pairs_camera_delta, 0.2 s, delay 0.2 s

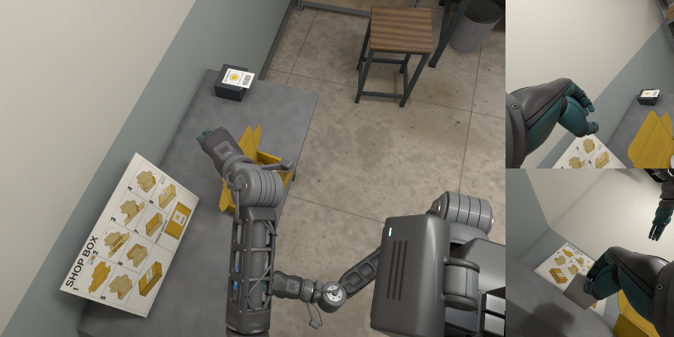R 7 340 1047, -78 5 62, -57 -46 -68, 0, tips 16 42 123, 20 58 125, 4 57 124, -13 55 121. L -74 -43 819, -18 8 98, 55 84 3, 22, tips 15 -28 124, 21 -65 125, 4 -65 125, -12 -65 121. Base. Camera 1973, -8 -44 -89

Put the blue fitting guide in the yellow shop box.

R: position x=-19 y=-37 z=-42 rotation rx=-2.7 ry=+12.2 rz=-13.0 grip=-1 thumb thumb_x=+1 thumb_y=+10 thumb_z=-4 index index_x=+0 index_y=-10 index_z=-4 middle middle_x=-1 middle_y=-2 middle_z=-1 ring ring_x=+0 ring_y=-1 ring_z=+0 | L: position x=+0 y=+0 z=+0 grip=-1 thumb thumb_x=+0 thumb_y=+0 thumb_z=+0 middle middle_x=+0 middle_y=-1 middle_z=-1 ring ring_x=+0 ring_y=-1 ring_z=+0 | base forward=+0 left=+0 turn_left=+0.0
